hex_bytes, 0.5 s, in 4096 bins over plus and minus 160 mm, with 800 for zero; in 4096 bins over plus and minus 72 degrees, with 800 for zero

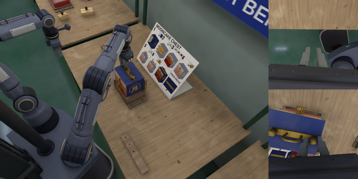R -56 806 741, 0 100 0, -73 0 68, 25. L -420 763 786, 0 100 0, 43 0 -90, 16. Base. Camera 1023, 0 82 57, 100 0 0

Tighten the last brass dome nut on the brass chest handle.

8057FD7FF7FC7FB7FEFFF800800800800800800DA6800800800
